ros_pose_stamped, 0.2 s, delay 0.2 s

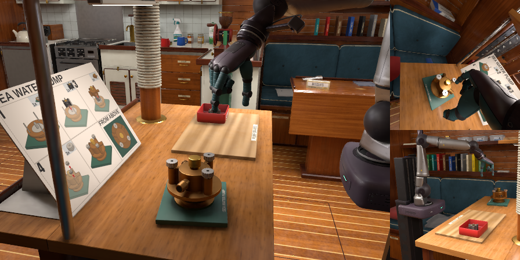R 454 274 230, 0 1 -100, 64 77 1, 49, tips 15 3 125, 15 91 126, 6 43 74, -10 40 66, -22 39 59. Base. Camera 342 964 432, 25 -90 -36, -96 -27 1
pose: {position: {x: 0.4536, y: 0.2742, z: 0.2298}, orientation: {x: 0.340, y: 0.941, z: 0.005, w: 0.000}}
gripper: {position: 0.0495}
thumb: {thumb_x: 0.0149, thumb_y: 0.0029, thumb_z: 0.1247}
index: {index_x: 0.0147, index_y: 0.0914, index_z: 0.1259}
middle: {middle_x: 0.0063, middle_y: 0.0433, middle_z: 0.0740}
ring: {ring_x: -0.0096, ring_y: 0.0402, ring_z: 0.0662}
little: {little_x: -0.0217, little_y: 0.0395, little_z: 0.0590}
base: {forward: 0.0000, left: 0.0000, turn_left: 0.000}

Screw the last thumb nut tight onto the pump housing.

pose: {position: {x: 0.4397, y: 0.2653, z: 0.2605}, orientation: {x: 0.339, y: 0.941, z: 0.000, w: 0.002}}
gripper: {position: 0.0596}
thumb: {thumb_x: 0.0148, thumb_y: -0.0050, thumb_z: 0.1247}
index: {index_x: 0.0147, index_y: 0.0982, index_z: 0.1259}
middle: {middle_x: 0.0061, middle_y: 0.0437, middle_z: 0.0737}
ring: {ring_x: -0.0097, ring_y: 0.0401, ring_z: 0.0655}
little: {little_x: -0.0215, little_y: 0.0395, little_z: 0.0591}
